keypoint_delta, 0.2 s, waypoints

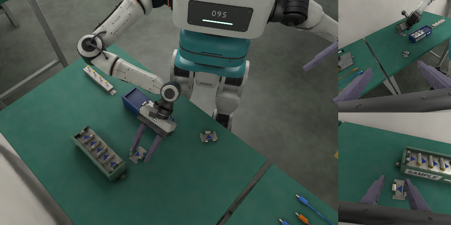R -109 888 362, -43 71 -55, -78 0 62, 56. L 460 638 488, -73 61 -30, -34 6 94, 128. Base. Camera 1790, -1 86 52, 100 1 0

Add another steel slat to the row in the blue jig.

R499507501475500522528500479 L500500500 B500500500
